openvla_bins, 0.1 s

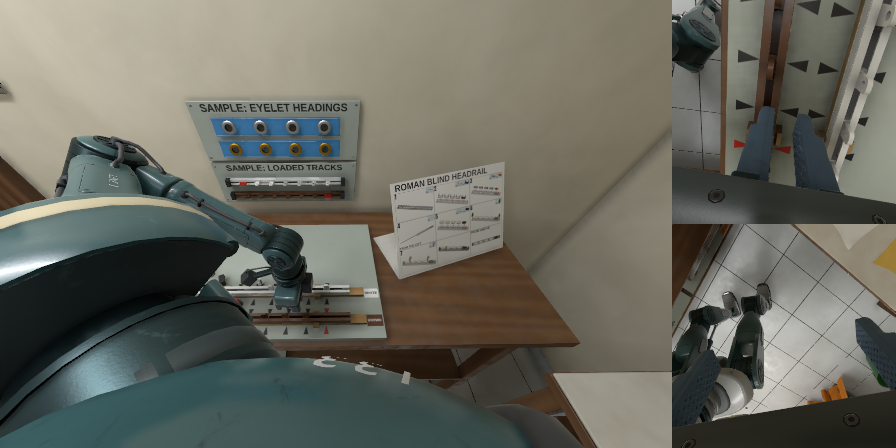R 405 167 3, 0 74 68, 77 43 -47, 110. L -97 196 559, 0 73 69, 7 -69 72, 17. Base. Head 40 43. Camera 615, 0 -73 -68

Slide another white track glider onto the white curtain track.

128 128 128 128 128 128 255 114 120 135 128 145 144 40 128 128 128 128 128
